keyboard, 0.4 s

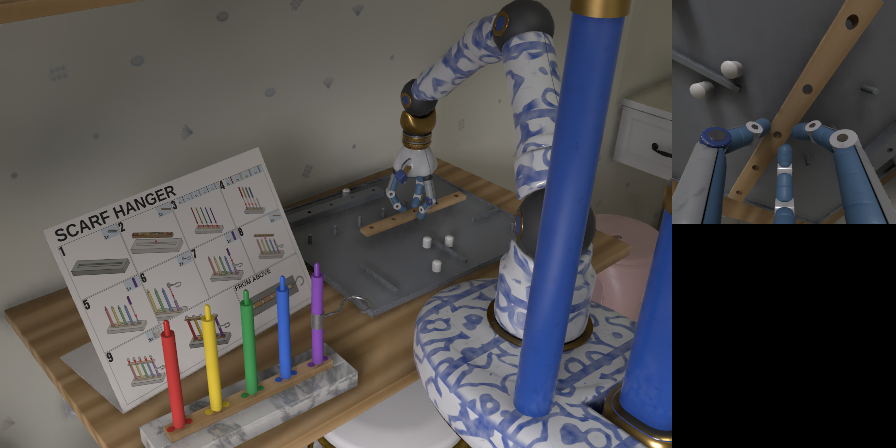R 166 785 1452, 0 100 0, -59 0 81, 25, tips 0 -25 147, 15 10 144, -15 10 144. Base. Camera 834, 0 49 87, 100 0 0

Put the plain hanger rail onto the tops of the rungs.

> a34 r44 s64 x16 index -4 2 -1 middle 4 2 -1
